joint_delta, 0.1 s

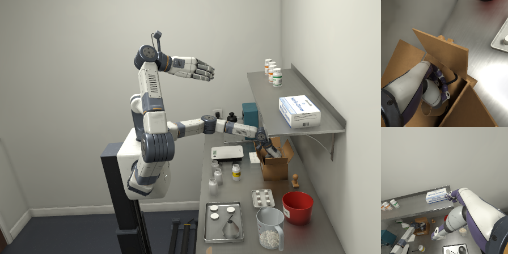R joints 149 36 -60 88 -82 100 -76, 338 -98 1709, 36 71 -60, 92 -37 11, 96, tips 15 -12 123, 21 106 124, 4 106 125, -13 107 122, -28 104 102. L joints 76 43 -89 54 87 -53 -14, 688 384 966, -17 18 -97, -90 38 23, 0, tips 17 -36 106, 19 -53 108, 6 -44 67, -10 -42 59, -21 -41 54. Torso joints 810. Camera 431 -1293 2007, -11 91 -40, 99 7 -11

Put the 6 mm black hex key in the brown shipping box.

L466482507469498531485500t500497499i500504497m500500499r500500500l500500500
